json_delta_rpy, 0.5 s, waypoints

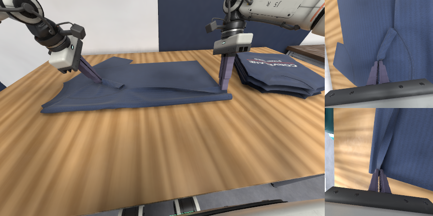R 478 -301 29, -38 1 -92, 92 -1 -38, 5. L 606 209 30, 37 -16 -91, -93 -1 -38, 5. Base. Head -8 45. Camera 150 -11 274, 70 -10 -71, -14 -99 0

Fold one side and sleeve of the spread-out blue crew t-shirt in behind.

{"right": {"position": {"x": 0.0, "y": 0.0, "z": 0.1}, "grip": 0.05}, "left": {"position": {"x": -7.5, "y": 0.4, "z": -0.5}}, "base": {"forward": -0.2, "left": 0.0, "turn_left": 0.0}}
